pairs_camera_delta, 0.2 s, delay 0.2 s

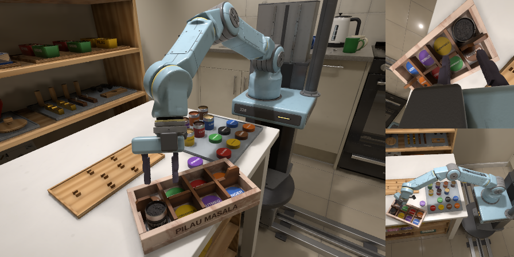R -43 101 459, 4 100 2, -100 4 -2, 46. Base. Camera 400, -3 -89 -46

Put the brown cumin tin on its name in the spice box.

position x=+19 y=-50 z=+77 rotation rx=+0.9 ry=-4.1 rz=-1.8 grip=+3
